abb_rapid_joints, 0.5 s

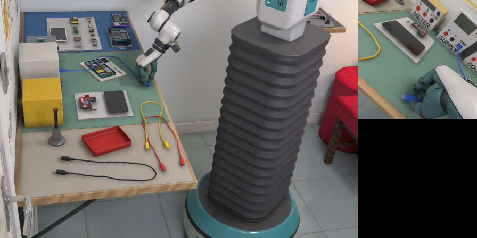R joints -19 58 112 -154 57 -124, 354 -364 15, 2 6 -100, 90 -44 -1, 7, tips 14 35 124, 25 55 126, 6 58 125, -10 40 61, -21 40 55. Torso joints 436. Base. Camera 1684 792 1020, -67 -49 -56, -63 77 8
MoveAbsJ [-19.2,58.4,112.2,-153.7,57.0,-123.8], vmax, fine, tool0;
g_MoveTo 7.0;
Set_thumb [14.1,34.5,124.5];
Set_index [24.8,55.2,126.3];
Set_middle [6.3,57.8,124.7];
Set_ring [-9.6,40.1,60.8];
Set_little [-20.6,39.5,55.1];
Set_torso [435.8];
Set_base [0.0,0.0,0.0];

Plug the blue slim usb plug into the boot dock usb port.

MoveAbsJ [-18.2,63.9,115.5,-152.6,64.6,-113.2], vmax, fine, tool0;
g_MoveTo 0.0;
Set_thumb [16.8,47.8,120.4];
Set_index [22.7,46.4,123.3];
Set_middle [6.4,52.9,122.7];
Set_ring [-9.5,41.0,57.4];
Set_little [-20.9,40.0,52.2];
Set_base [0.1,-0.2,0.0];
